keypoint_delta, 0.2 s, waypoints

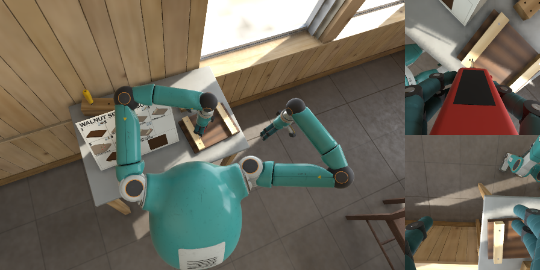R 445 1123 492, 0 100 0, -88 0 -47, 110, tips 0 -64 146, 12 63 146, -12 63 147. L 105 1116 497, 0 100 1, 43 -1 90, 35, tips 0 27 145, 12 -26 146, -12 -26 146. Base. Camera 1359, 9 92 38, 100 -9 0

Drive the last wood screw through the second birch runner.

R500500500496500498504500502t500500500i500500501m500500500 L504513491495500486507500513t500468486i500526491m500526491 B500500500
